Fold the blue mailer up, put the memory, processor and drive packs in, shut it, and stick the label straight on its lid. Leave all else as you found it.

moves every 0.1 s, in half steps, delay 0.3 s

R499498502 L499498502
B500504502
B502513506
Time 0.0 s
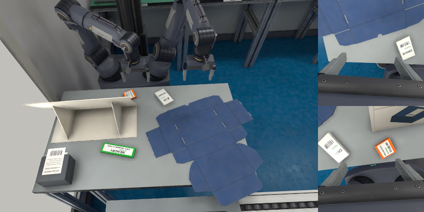C554 R465691430500600500400500502110e398615467 L540680420500600500400500502110e529616497

R501500503 B503526512
B504539517
B505550522
B506558526
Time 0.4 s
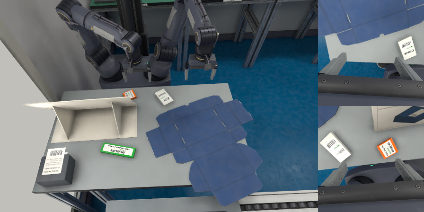C554 R470691430500600500400500500110e404615465 L545680420500600500400500500110e534616498

B507563528
B507565529
B506563529
B505560527
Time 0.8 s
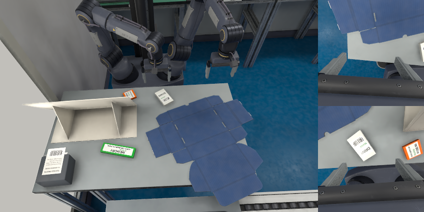C554 R500691429500600500400500493110e430615459 L575680425500600500400500493110e558616501

B505552524
B505543519
B504532514
B502519508
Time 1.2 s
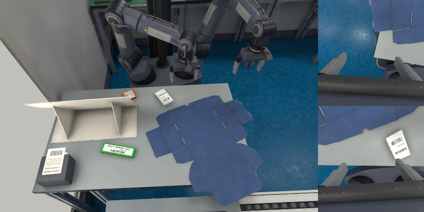C554 R531691431499600500401500485110e459615455 L607680433500600500401500485110e583616507

hold
hold
B500500501
B501502501
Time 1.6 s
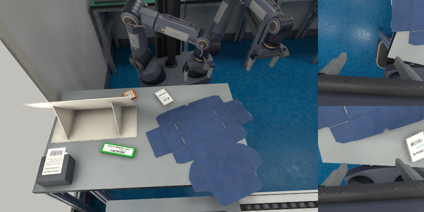C554 R543691432499600500402500482110e469615455 L618680436500600500402500482110e592616510

B501504502
B501505502
B500506502
B500506502
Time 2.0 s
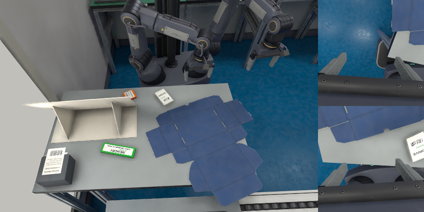C554 R543691432500600500402500482110e470615454 L619680436500600500402500482110e593616510

B501507503
B501508504
B501508504
B501509504
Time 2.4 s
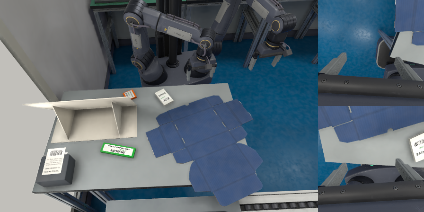C554 R546691432500600500402500481110e473615454 L622680437500600500402500481110e595616511

B501509504
B501510505
B502510505
B502511505
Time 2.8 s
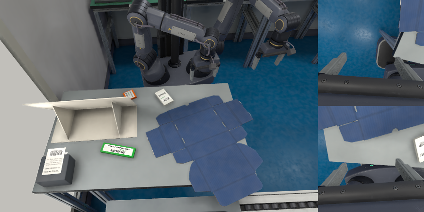C554 R551691433500600500402500480110e478615454 L626680439500600500402500480110e599616512

B501511505
B501511505
B501511505
B502511505
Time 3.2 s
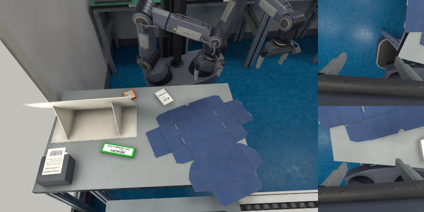C554 R556692434500600500402500479110e483615454 L632680440500600500402500479110e603616513

B501511505
B501511505
B501511504
L497498503 B502510504
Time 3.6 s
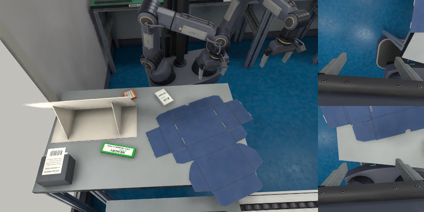C554 R562691434500600500403500477110e488615453 L637680442500600500403500477110e608616515

B501510504
B501509505
B501508504
B501508504
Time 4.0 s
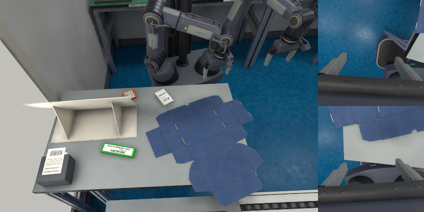C554 R567691435500600500403500476110e493615453 L642680444500600500403500476110e612616516

B501508503
B501507503
B501505502
B501504502
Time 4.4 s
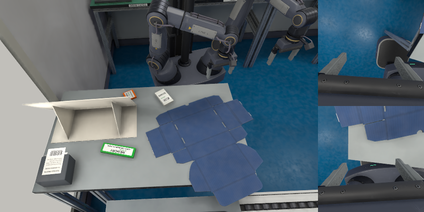C554 R571691436500600500403500475110e497615453 L646680446500600500403500475110e615616518

B500504502
hold
B500502501
hold
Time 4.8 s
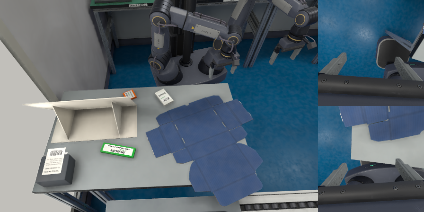C554 R574691437500600500403500474110e500615453 L649680447500600500403500474110e617616518

hold
hold
hold
hold
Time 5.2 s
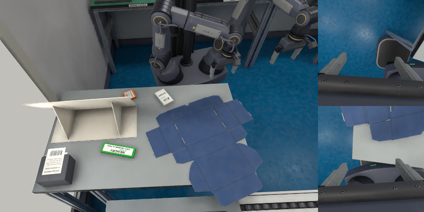C554 R575691437500600500403500474110e500615453 L649680447500600500403500474110e618616519

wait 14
E488500
E463501
E428501
E397502
E379502
